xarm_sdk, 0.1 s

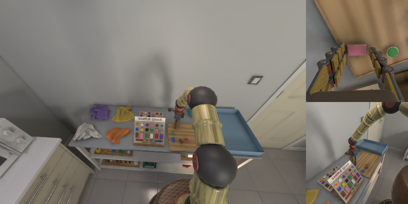R 625 -176 851, 0 0 -100, -83 56 0, 50. Base. Camera 60 171 1743, 70 -16 -69, -22 -98 0
arm.set_servo_cartesian([624.6, -175.7, 850.7, 179.9, 0.0, -124.0])
arm.set_gripper_position(324)
base.move(0.0, 0.0, 0.0)

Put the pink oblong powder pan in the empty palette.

arm.set_servo_cartesian([624.6, -176.0, 839.3, 180.0, 0.0, -124.1])
arm.set_gripper_position(330)
